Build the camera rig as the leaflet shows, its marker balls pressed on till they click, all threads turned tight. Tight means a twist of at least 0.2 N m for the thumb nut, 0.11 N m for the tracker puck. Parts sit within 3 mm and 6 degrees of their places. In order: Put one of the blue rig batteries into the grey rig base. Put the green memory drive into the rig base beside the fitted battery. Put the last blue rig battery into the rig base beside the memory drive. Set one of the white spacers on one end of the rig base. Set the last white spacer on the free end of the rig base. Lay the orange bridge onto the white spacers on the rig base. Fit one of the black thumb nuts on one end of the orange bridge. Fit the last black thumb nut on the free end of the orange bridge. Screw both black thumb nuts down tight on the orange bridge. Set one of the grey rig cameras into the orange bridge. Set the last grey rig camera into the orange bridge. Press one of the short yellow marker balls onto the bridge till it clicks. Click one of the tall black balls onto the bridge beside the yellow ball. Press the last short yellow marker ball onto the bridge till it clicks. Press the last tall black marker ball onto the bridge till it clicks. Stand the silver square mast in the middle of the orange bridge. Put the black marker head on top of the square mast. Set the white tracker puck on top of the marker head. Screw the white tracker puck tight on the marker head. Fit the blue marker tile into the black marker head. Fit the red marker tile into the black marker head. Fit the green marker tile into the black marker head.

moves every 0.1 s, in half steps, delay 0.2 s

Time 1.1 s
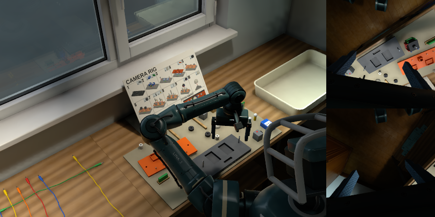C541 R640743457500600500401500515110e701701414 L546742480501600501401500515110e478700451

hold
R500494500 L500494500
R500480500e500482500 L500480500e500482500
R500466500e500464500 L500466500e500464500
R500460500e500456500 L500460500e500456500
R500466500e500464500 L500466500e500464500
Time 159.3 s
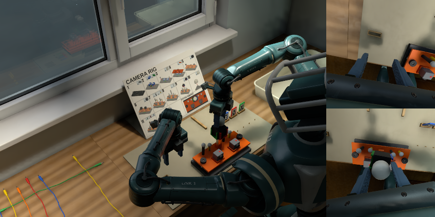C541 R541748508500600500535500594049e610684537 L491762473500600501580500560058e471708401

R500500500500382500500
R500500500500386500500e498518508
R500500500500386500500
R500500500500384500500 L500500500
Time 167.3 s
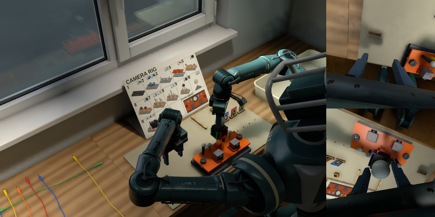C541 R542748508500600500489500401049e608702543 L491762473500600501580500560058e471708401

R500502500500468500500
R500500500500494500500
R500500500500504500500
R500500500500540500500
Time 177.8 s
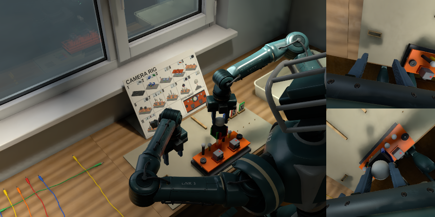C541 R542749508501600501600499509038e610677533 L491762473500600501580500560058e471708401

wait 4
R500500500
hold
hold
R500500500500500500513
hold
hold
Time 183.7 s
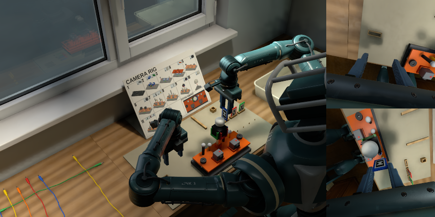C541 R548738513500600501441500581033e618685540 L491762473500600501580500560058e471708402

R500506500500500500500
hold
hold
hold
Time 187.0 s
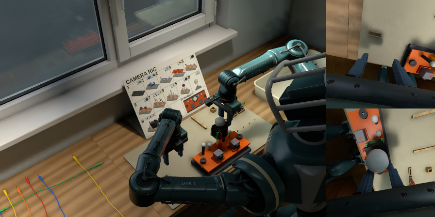C541 R548753512500600501439499580033e616692543 L491762473499600501580500560058e471708401

hold
R500496500
R500482498e503484495
R502468502
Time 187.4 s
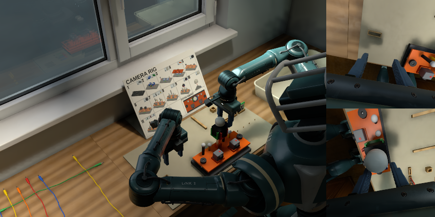C541 R548753512501600501439500580046e616692543 L491762473500600501580500560058e471708401

R504464509500494500500
R509468524500486500503
R520496551500468500500
R531524576500450500500
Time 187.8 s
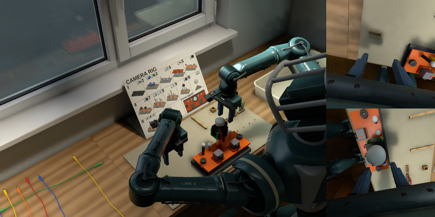C541 R549746515500600501436499577049e618689542 L491762473500600501580500560058e471708401

R538548594498430500500
R539556598500416500500
R539558598500408500500e551546519
R539558598500402500500e546540514
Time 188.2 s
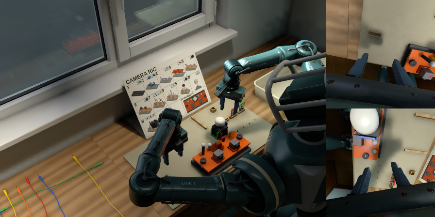C541 R556754533500600500407500537049e630698548 L491762473500600501580500560058e471708401

R539560598500404500500
R539560596502410500500
R536560593502422500500
R530556580502438500500
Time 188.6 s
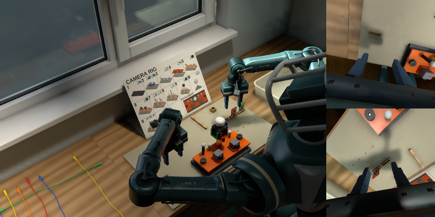C541 R565769557499600500408499462049e639707550 L491762473499600501580500560058e471708401

R522548552500460498500
R509536524500480498500
R502520509502492500500
hold
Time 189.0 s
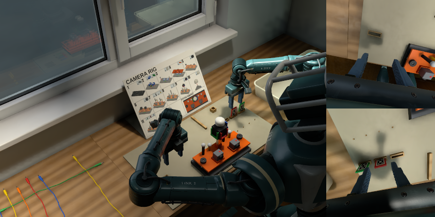C541 R569777567500600500420500440049e642713551 L491762473500600501580500560058e471708401

hold
hold
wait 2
R498514500
R498526500
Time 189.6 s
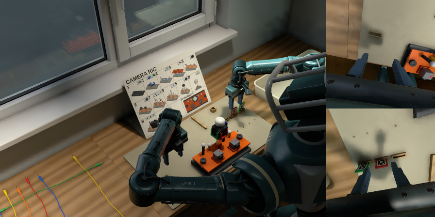C541 R569778567500600501420500439049e642714551 L491762473500600501580500560058e471708401

R498532498
R500528498500500500476
R500516500
hold
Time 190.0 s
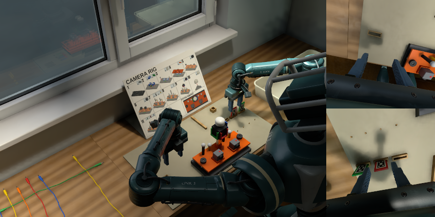C541 R568783567500600500420500440049e641716551 L491762473500600501580500560058e471708401

hold
hold
hold
R500498500
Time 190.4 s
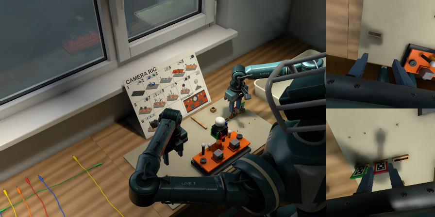C541 R568785567499600501420500440033e641717551 L491762473500600501580500560058e471708401

R500482500
R500460500
R498428500
R498400498e503454496
R497380493e501446494
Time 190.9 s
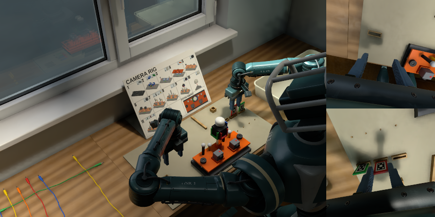C541 R568776567499600501420500439033e642713551 L491762473500600501580500560058e471708401

R498376489498500500500e500446492
R495376483e492446490
R491382476
R487394465
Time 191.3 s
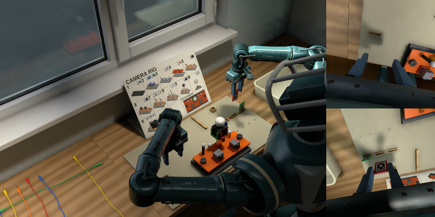C541 R568746564499600500420500439033e642701549 L491762473500600501580500560058e471708401

R485412456
R481436445
R475460432
R467480412
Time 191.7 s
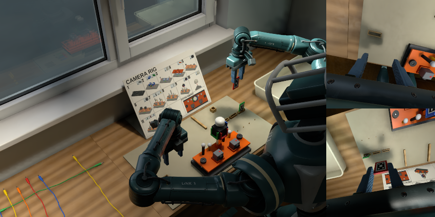C541 R565730555500600500420500439033e638693547 L491762473500600501580500560058e471708402

R461492394e464476488
R458496385e454472484
R457494381e447474481
R455496380e439476477
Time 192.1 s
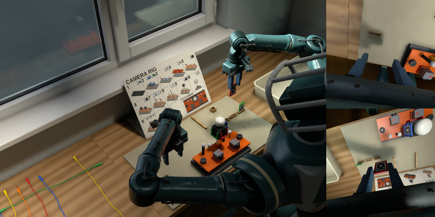C541 R557728533500600501420501439033e630688544 L491762473499600501580500560058e471708402

R457498383e434476472
R462504396e438482473
R470512416e448490477
R482534449e468504489
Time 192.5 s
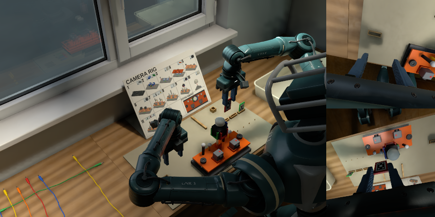C541 R548728508500600501420501440033e616683539 L491762473499600501580500560058e471708402

R492554480
R498556498
R500544500
R500524500
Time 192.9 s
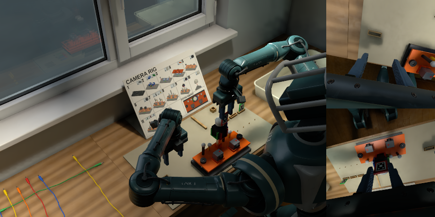C541 R546737502500600500420500440033e612685538 L491762473500600501580500560058e471708402

hold
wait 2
R502502500
R502506500
R502510500
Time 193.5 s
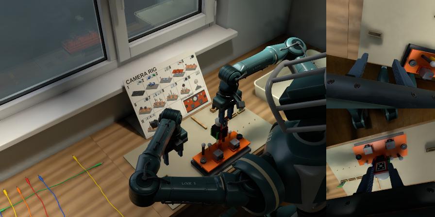C541 R546740502500600500420500440033e612687539 L491762473500600501580500560058e471708401

R502512500
R500512500
R500510500
R500510500
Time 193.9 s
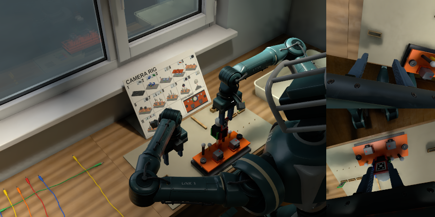C541 R546742502500600500420500440033e612688539 L491762473500600501580500560058e471708401

R500510500
R500512502
R500512500
R500510500
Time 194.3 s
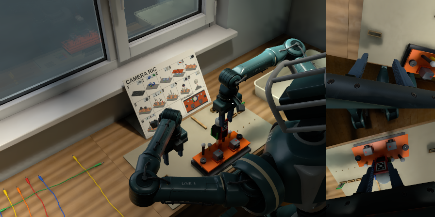C541 R546745502500600500420500440033e611689540 L491762473500600501580500560058e471708401

R500510500
R500510500
R500512500
R500512500
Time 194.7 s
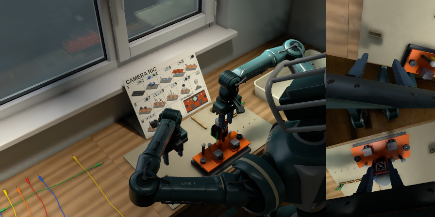C541 R546747502500600500420500440033e611690540 L491762473500600501580500560058e471708401

R500510500
R500510500
R500510500
R500510500
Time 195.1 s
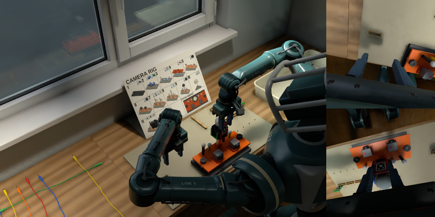C541 R546749502500600500420500440033e611691541 L491762473500600501580500560058e471708401

R500510500
R500512500
R500512500
R500508500
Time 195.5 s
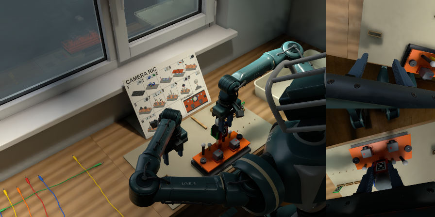C541 R546752502500600500420500439033e611693541 L491762473500600501580500560058e471708401

hold
hold
R500502500500500500513
hold
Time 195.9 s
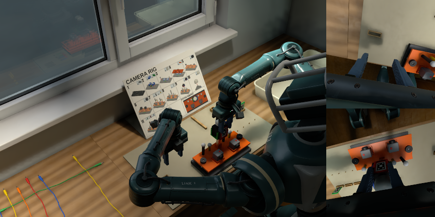C541 R546753502500600500420500440033e610693541 L491762473500600501580500560058e471708401

hold
hold
R500490500e501488496
R500470500
